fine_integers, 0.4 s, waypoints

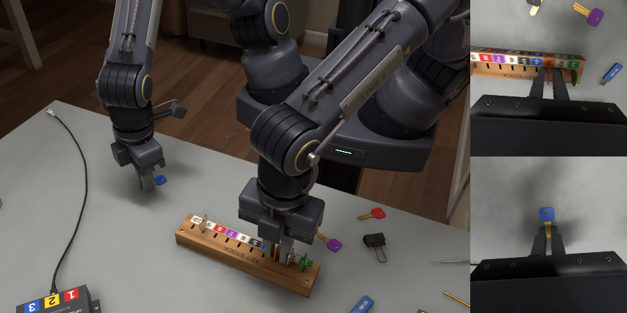R 474 -257 12, 0 0 -100, 47 89 0, 8. L 543 45 57, 0 0 -100, 0 100 0, 14. Camera 924 170 609, -66 -34 -67, -44 90 -1
47434,-25697,1207,-7529,-30498,58,787,54312,4532,5718,49,31416,23,1388

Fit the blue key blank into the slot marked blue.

47461,-25794,2203,-7549,-30492,46,21,54295,4531,6744,33,31413,1,1388
